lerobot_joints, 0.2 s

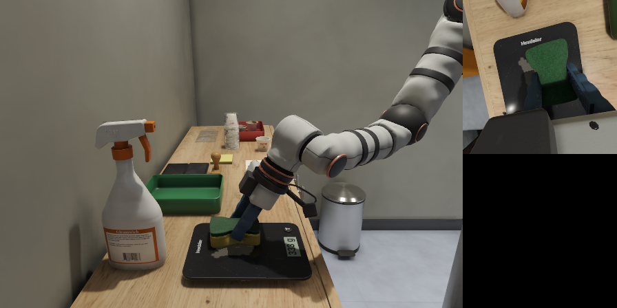R joints 24 13 70 -6 -70 38, 535 -377 45, 39 -32 -86, -65 -76 0, 45. Torso joints 819. Camera 878 -15 372, -64 -70 -32, -73 68 -3
{"j1.pos": 24.1, "j2.pos": 13.4, "j3.pos": 69.8, "j4.pos": -5.8, "j5.pos": -70.0, "j6.pos": 38.1, "grip.pos": 46, "t1.pos": 818.6}

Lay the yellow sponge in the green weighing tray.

{"j1.pos": 24.4, "j2.pos": 14.0, "j3.pos": 69.0, "j4.pos": -5.3, "j5.pos": -69.6, "j6.pos": 37.9, "grip.pos": 45, "t1.pos": 818.5}
